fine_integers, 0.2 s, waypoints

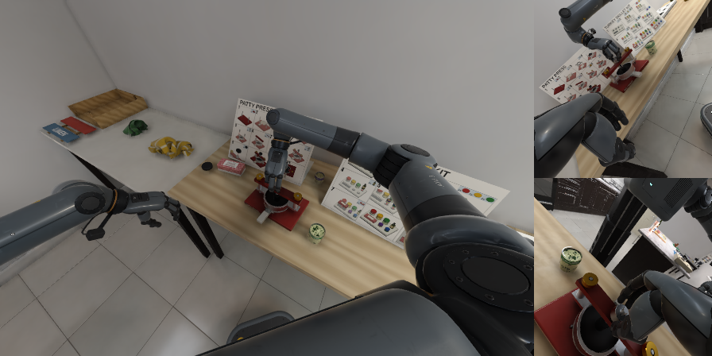R 532 -175 133, 0 0 -100, -82 57 0, 32, tips 17 22 124, 26 71 125, 6 71 124, -13 40 67. L 485 215 133, 1 -2 -100, -34 94 -2, 34, tips 17 -22 124, 26 -72 125, 6 -72 124, -13 -40 66. Base. Camera 126 -21 645, 65 -18 -74, -27 -96 0
53183,-17514,13286,-14571,27823,17,3240,1686,2228,12352,2573,7119,12477,560,7116,12442,-1311,4030,6662,48499,21518,13281,-5413,30867,-280,3364,1693,-2167,12354,2580,-7184,12452,560,-7179,12448,-1309,-3996,6625,0,0,0

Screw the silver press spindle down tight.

53168,-17449,13249,-14567,27825,11,1002,1727,3244,12220,2536,6388,12391,560,6419,12348,-1320,4029,6568,48483,21483,13283,-5286,30921,-231,3369,1689,-2116,12355,2632,-7184,12451,560,-7176,12482,-1335,-3994,6567,1,-2,0
